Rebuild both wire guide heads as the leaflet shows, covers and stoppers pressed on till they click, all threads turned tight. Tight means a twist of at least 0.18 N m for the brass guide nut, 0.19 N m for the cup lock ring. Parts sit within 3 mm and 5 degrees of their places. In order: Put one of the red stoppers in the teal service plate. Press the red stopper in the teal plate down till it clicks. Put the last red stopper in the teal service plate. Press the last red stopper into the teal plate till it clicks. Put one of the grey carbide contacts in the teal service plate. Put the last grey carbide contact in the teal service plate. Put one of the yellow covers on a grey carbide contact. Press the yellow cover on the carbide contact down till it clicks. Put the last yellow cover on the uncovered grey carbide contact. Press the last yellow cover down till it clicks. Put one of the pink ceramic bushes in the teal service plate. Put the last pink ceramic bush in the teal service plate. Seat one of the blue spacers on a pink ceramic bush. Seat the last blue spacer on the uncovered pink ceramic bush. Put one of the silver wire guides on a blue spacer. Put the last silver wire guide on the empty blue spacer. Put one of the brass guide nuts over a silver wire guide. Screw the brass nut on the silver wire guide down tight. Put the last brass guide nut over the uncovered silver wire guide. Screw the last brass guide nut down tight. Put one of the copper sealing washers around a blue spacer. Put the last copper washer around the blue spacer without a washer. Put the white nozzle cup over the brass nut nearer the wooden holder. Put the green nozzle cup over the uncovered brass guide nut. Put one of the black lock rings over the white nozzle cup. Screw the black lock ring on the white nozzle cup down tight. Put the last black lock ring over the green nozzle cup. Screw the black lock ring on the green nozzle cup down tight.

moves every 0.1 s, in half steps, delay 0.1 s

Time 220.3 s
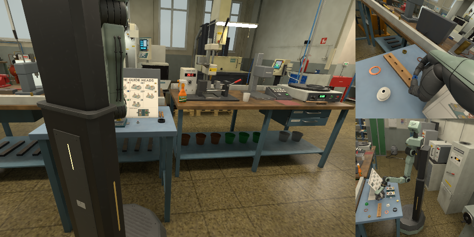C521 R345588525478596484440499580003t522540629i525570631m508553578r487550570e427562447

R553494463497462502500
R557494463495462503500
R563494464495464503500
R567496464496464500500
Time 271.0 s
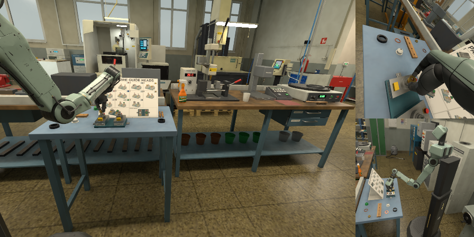C521 R384581502500600500419500559010t520536648i521575650m508554576r486552567e382554414

hold
hold
R501502497
hold
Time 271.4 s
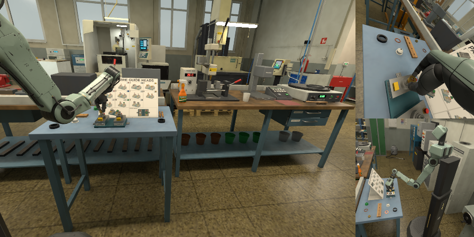C521 R384582502500600500419500559010t520536648i521575650m508554576r486552567e382554413

R501504497
hold
R500504500
R499504503
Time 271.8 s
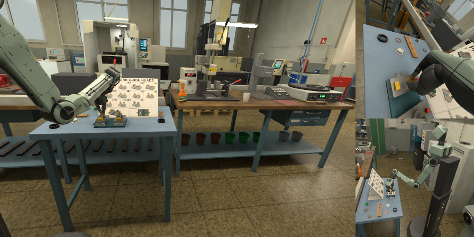C521 R384583502500600500419500559010t520536648i521575650m508554576r486552567e382554413

R501504502
R502502499
R501500497
R496500498
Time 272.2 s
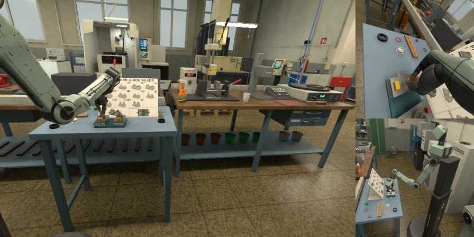C521 R384583502500600500419500559010t520536648i521575650m508554576r486552567e382554413

R498500501
hold
R501500502
hold
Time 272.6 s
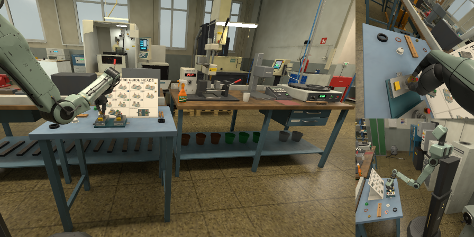C521 R384583502500600500419500559010t520536648i521575650m508554576r486552567e382554413

hold
hold
hold
R500504500
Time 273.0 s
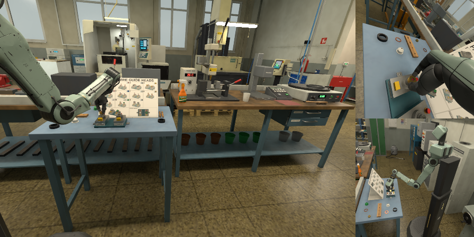C521 R384583502500600500419500559010t520536648i521575650m508554576r486552567e382554413

R501506497
R501508497
R500506500500504500500
R500504500500526500500
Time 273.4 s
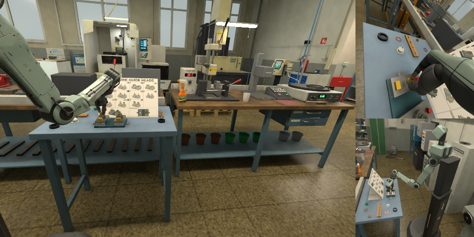C521 R384585502500600500420500559010t520536648i521575650m508554576r486552567e382554412

R500502500500548500500
R500502500500556500500
R500502500502554499500
R500502500502534499500
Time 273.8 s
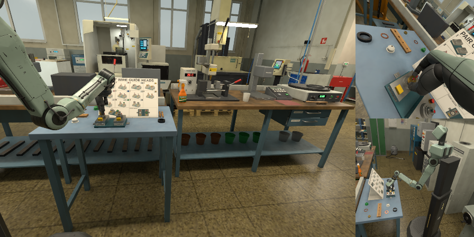C521 R384585502500600500444500583010t519535648i521575650m508554576r486552567e378557405

R500502500
R500502500500502500500
hold
hold
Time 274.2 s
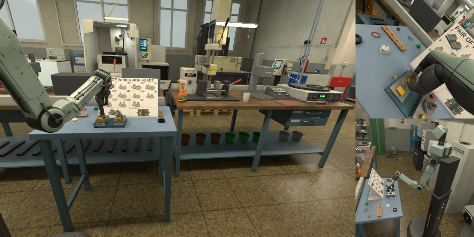C521 R384585502500600500453500588010t519536648i521575650m508554576r486552567e376558402

R500502500t501504499i501496499
Rt501500500i500499500
Rt500499500i500501500
hold
Rt500499500i500501500
Rt500499500i500501500
Rt500495500i499505500m500500501r500500501
Rt501494500i499507500m500501504r500498505
Rt500496500i499505500m500498508r501496508
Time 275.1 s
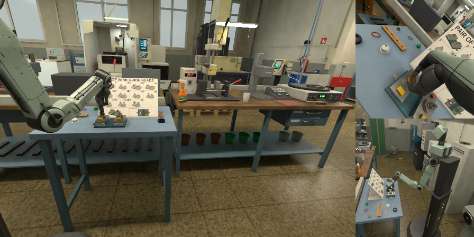C521 R384585502500600500453500588015t519532648i521578650m508554576r486552567e376559402

Rt500499500m500499505r501497508
Rm500499507r500499506
Rm500500507r500500505
hold
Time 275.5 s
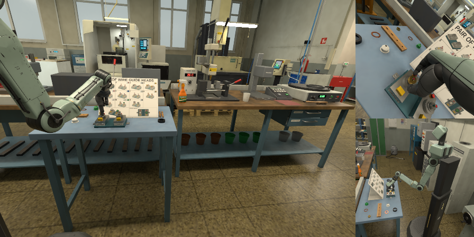C521 R384585502500600500453500588021t519528648i520584650m508553583r487548576e376559402

hold
R500500500500502500500
R500500500500504500500
hold
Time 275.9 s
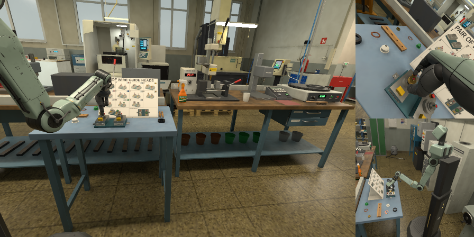C521 R384585502500600500453500588020t519529648i520584650m508552589r487548579e376559401

R501500497500502500500
R504500488
R513500480
R529500487500498500500
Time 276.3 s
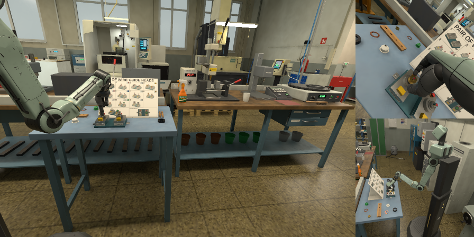C521 R385585501500600500455500589020t519529648i520584650m508552589r487549579e376559400

R541502498500494500500
R537502491497492499500i500494499
R524500478497490499500
R497500469500490500500i500496499
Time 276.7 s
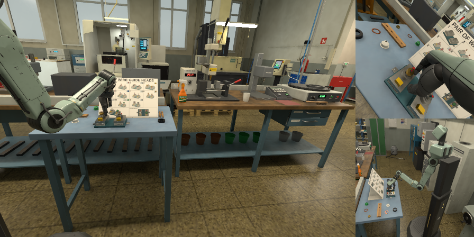C521 R392585499500600500452500588021t519529648i519585650m508553589r487549579e378558401

R476500465500492500500
R459500471500492500500i500499500
R448500485500488500500i499504501
R459504506498490501500i499507502
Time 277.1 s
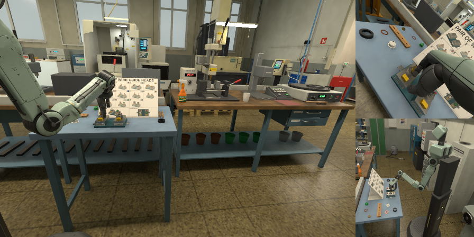C521 R389585492500600501447499585017t519529648i521576648m508553589r487549579e376560396

R478504525498490501500i499506501
R505500535498490501500
R523498537500492500500
R539498532502494499500
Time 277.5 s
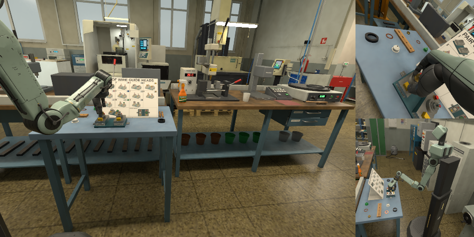C521 R383586495500600500441500580020t519529648i520583650m508553589r487549579e377559400

R550500521500492500500
R545500500500492500500i499494499
R529500482500492500500i500494499
R502500468502492499500
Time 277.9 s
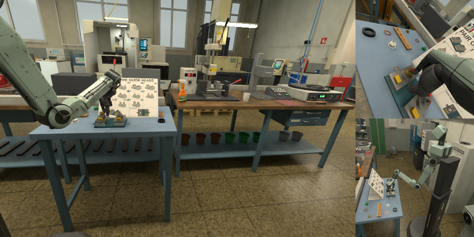C521 R392585500500600500435500576021t519529648i519586650m508553589r487549579e382556407

R481498462500492500500i500499500
R464500466498492501500
R452500476500490500500i499506501
R458502498499490498500i498509502
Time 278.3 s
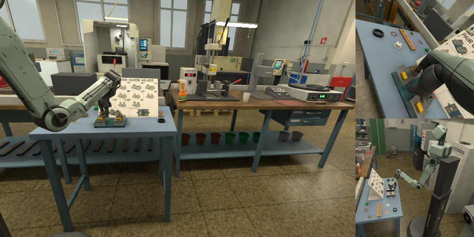C521 R391585493500600500431500572017t519529648i521576648m508553589r487549579e380558402

R474504519498490501500i498509502
R499502536498490501500i500502500
R516500542500492500500i500499499
R531498539500492500500
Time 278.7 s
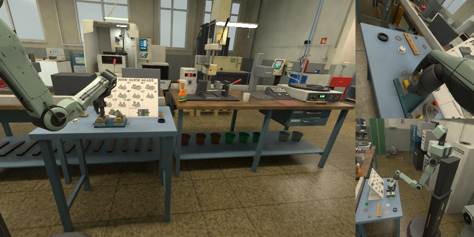C521 R385586496500600500425500567021t519529648i520586651m508553589r487549579e380557405

R541498529500492500500i499495499
R543498509500494500500i500493499
R532500487503494501500i500493499
R509500469502492499500i500496500
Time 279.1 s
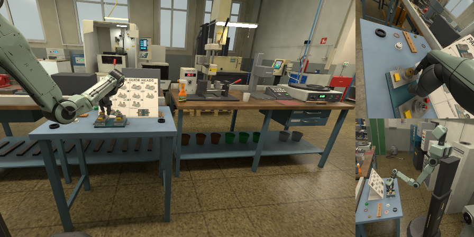C521 R392585502500600499421500562021t519529648i520585650m508553589r487549579e385554413

R489498460500490500500i500500501
R473500460498490501500
R459502469500490500500i499507501
R460502489499490498500i498509501
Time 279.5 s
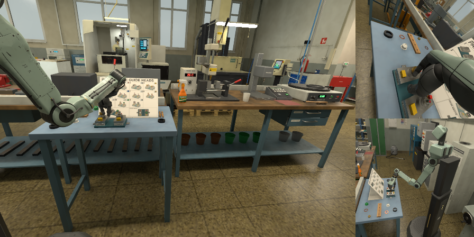C521 R392585495500600501418500557017t519529648i521577649m508553589r487549579e384555408

R471502513497490499500i498509501
R489502535498492501500i499502500
R507500545500492500500
R525498544500492500500i500498500
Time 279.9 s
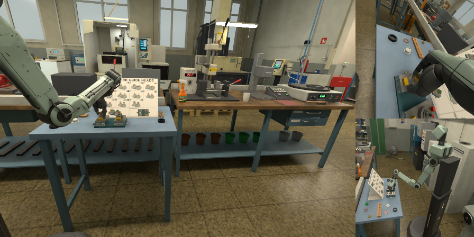C521 R386586496500600500414500551021t519529648i520586650m508553589r487549579e382555410

R537498536501492502500i500495499
R538500516501492502500i500493499
R531500493502492499500i500494499
R515498472502492499500i500496500
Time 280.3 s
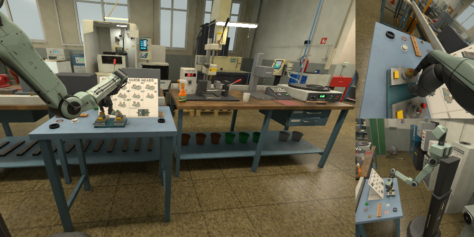C521 R392586503499600500411500545021t519529648i520585650m508553589r487549579e387551419

R498498459500492500500i500498500
R481502455497492499500
R466500457498490501500
R462502481500490500500i499508501
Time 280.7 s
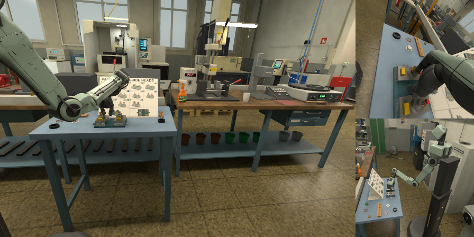C521 R394585496500600500408500540016t519529648i521576649m508553589r487549579e387552415

R469502507500490500500i499507501
R484502531498490501500i499503500
R496500543498492501500
R503498531i499500500
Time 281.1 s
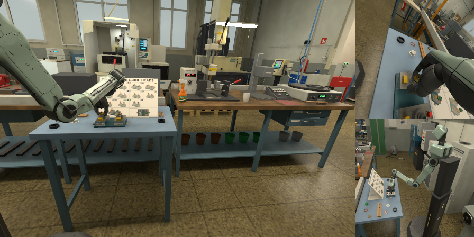C521 R387585495500600500406500534020t519529648i520583650m508553589r487549579e385552416

hold
R504500502i500496499
Ri500495499
Ri500494499
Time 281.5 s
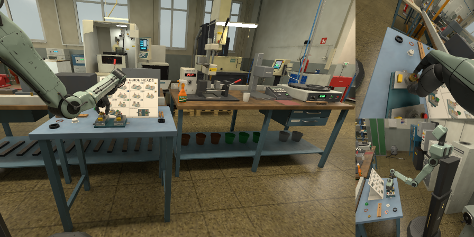C521 R387585500500600500405500531022t519529648i520587650m508553589r487549579e386551420

Ri500493499
R507500503
R518500517i500492499
R530500529
